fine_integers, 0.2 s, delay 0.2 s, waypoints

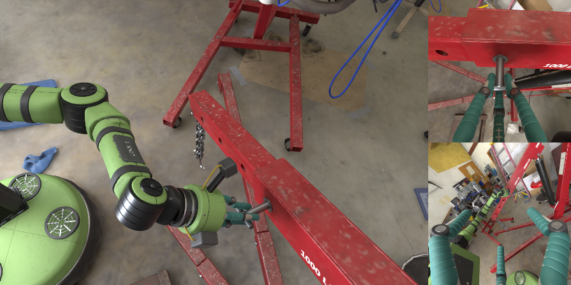R 449 -119 1170, 22 97 -7, 97 -23 -9, 102. L 623 575 964, 46 67 -59, 68 17 72, 20. Camera 668 401 1550, -32 34 -88, 65 76 7
44855,-11866,117014,-14640,-10597,-12701,10195,62330,57516,96366,14195,23546,14012,2029

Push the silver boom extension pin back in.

44922,-11723,116989,-14654,-10602,-12689,10200,63008,60555,96465,14131,23569,14115,0
